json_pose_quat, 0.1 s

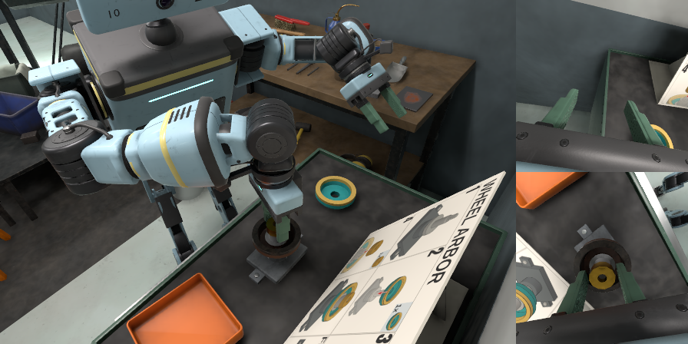R 577 -13 103, 1 0 -100, -99 15 -1, 43. L 514 350 152, 76 17 -63, 21 -98 -1, 70. Camera 904 -225 586, -65 37 -67, 54 84 -6
{"right": {"position": [0.577, -0.013, 0.103], "rotation": [0.002, -0.652, 0.758, -0.003], "gripper": 0.043}, "left": {"position": [0.514, 0.350, 0.152], "rotation": [0.048, -0.897, -0.091, -0.430], "gripper": 0.070}}

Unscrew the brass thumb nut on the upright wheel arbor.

{"right": {"rotation": [0.005, -0.580, 0.815, 0.000]}}
